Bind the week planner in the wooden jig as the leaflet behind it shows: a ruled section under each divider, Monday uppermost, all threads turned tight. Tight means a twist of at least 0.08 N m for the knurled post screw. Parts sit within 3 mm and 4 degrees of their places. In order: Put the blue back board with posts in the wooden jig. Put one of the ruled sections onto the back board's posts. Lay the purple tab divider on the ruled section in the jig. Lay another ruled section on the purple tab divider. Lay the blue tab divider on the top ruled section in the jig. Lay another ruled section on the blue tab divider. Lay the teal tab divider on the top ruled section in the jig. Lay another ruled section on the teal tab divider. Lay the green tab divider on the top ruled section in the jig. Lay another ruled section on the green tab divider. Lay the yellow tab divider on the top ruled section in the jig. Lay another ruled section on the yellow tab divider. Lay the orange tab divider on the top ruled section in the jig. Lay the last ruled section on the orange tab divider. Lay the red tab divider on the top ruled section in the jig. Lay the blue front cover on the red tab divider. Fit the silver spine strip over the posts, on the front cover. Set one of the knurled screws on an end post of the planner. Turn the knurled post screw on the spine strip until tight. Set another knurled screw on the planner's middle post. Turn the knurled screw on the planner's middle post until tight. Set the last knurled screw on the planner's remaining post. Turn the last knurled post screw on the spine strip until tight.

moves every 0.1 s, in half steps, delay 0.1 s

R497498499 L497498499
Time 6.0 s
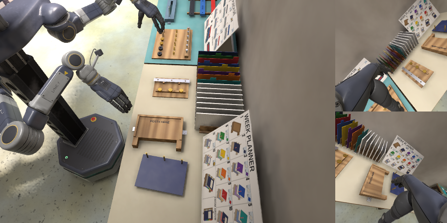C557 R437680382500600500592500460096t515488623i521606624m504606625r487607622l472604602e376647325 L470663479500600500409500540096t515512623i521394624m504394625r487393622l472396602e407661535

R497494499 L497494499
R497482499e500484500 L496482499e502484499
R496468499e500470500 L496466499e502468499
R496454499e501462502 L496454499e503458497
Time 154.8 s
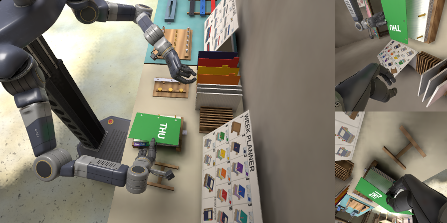C557 R474705346512510599492599491000t515540623i522551625m507551625r490543556l478542551e392673313 L520674405589545490518487598012t515467624i524440626m506439625r490459565l478460559e459662507

R499522512 L534586506483490512500
L520568504490494507500
R498500501 L505544502495496503500
L501522502
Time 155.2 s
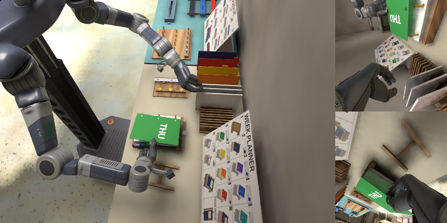C557 R474709348512510599492599491000t515540623i522551625m507551625r490543556l478542551e392675315 L526690406586550490512499599012t515467624i524440626m506439625r490459565l478460559e452673505

hold
L498498501
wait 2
R499502498501496493500 L498512501
R500504496503494488500 L498528501
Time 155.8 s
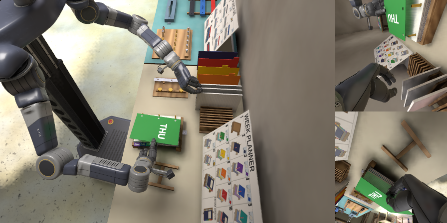C557 R474709347512510599492599491000t515540623i522551625m507551625r490543556l478542551e392675315 L526692406586550491511500599012t515467624i524440626m506439625r490459565l478460559e451675504

R500504500506494489500 L498540501
R502502508505494491500 L498544501
R504504522502496495500 L496542502
R504504533501496497500 L496532502t500496500i500505500m500504500
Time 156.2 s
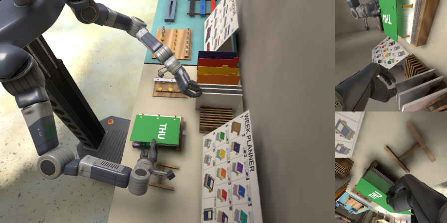C557 R474710347508506599500600494000t515540623i522551625m507551625r490543556l478542551e393676316 L526700406586550491511500599012t515467624i524440626m506439625r490459565l478460559e448678503

R502502532 L499518503t500495500m500505500
R500502524500498500500 L499506503t500495500i500506500m500505500
R498504514 Lt500495500i500506500m500505500
R498508505 Lt500500499i500504500m500505500
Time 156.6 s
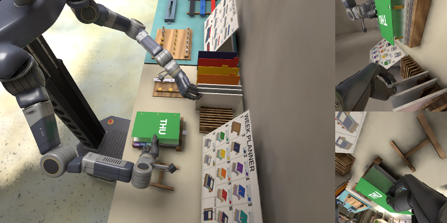C557 R475711353506506600501600494000t515540623i522551625m507551625r490543556l478542551e394677318 L526705406586550491511500599004t515463625i524444626m506444625r490459565l478460559e446680503

R498510501 L498496501t500494498i499504498m500502499
R498510501 L498488501t502483493i498508496m499505496r500500498l501500498
R498506501 L498464501t503472488i497511494m499509494r500500497
R498504501498504501500 L498438501t503471487i497513494m499512493l501500497
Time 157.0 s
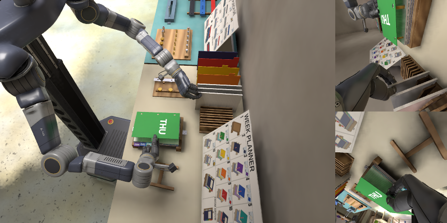C557 R475713354505506600501600494000t515540623i522551625m507551625r490543556l478542551e394678318 L526704406586550491511500599001t515462624i524447625m506446625r490459565l478460559e447680503

R496502502500506500500 L498412501i496514494r500500497
R496502500500506500500 L497394499r500500497l500500498
R496500500500506500500 L497386499l500500498e546440510
R498500501 L498386501r500500497l500499498
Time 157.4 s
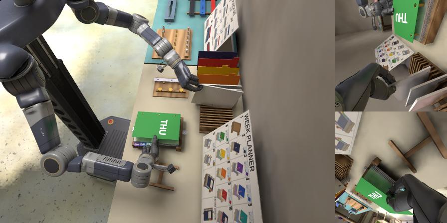C557 R475714354509506599501600494000t515540623i522551625m507551625r490543556l478542551e392679319 L526687406586551490511500599000t515460624i522446625m506446625r490459561l479460556e453672505

R498502501 L498386501
R498502501499496498500i499491497m499491496 L498390501t503474488r500499497l500499498
R498504501 L498410501
R500504500500496500500 L496434502
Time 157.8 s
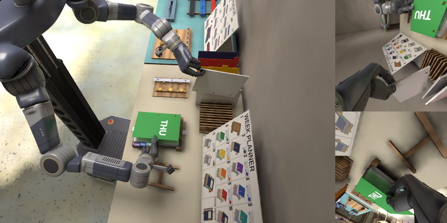C557 R475715354509506599501600494000t515540623i523551625m507551625r490543556l478542551e392680319 L526662406586551491511500599000t515460624i522446625m506446625r490459558l479459553e462658506

R498502501 L496464502r499499499l500499498
L498486501
hold
L498500501499500498500r500499499
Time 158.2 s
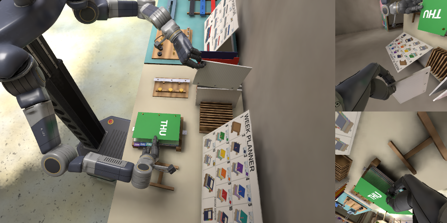C557 R475716354507506600501600494000t516540624i524551626m507551625r490543556l478542551e393679319 L526654406586551491511500599000t515460624i522446625m506446625r490458557l478458551e465653505

hold
hold
R499498503492502502500e498494492 L492498502503502497500
R497498503484504503500t501514495i498494498m498493496 L484498499508502494500
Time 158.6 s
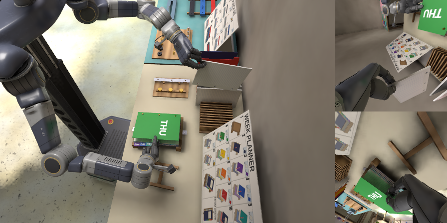C557 R475716354507506600501600494000t516540624i524551626m507551625r490543556l478542551e393679319 L526654406586550490511500599000t515460624i522446625m506446625r490457556l478458551e465653505

R497496503475506503500t500505499i499498500m499498499 L473496495515504489500
R498496505467506504500t500499500i500501500m500501500 L465496492522508486500e512472497
R498496505462504504500t500498500i500503500m501502500 L461496492526508484500e514466496
R497496503462500504500t500497500i500504500m501503500 L458496491525508482500
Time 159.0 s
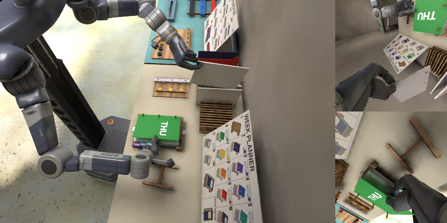C557 R475716354511524596498597476000t515538624i524552626m507552625r490543556l478542551e391678317 L522653405589545492514488598000t515460624i522446625m506446625r490457556l478458551e466650505

R498500501465500505500t500496500i500504500m501504500 L458496491525510482500
R499502498467500504500t500496500i500506500m500507500r500498504l501498503 L458496491526510484500
R498506490475500503500t500498500l501497504 L458496491526508484500
R495506480486500502500t500498500i500505499m499505500r500498507l500499504 L458498491525508482500
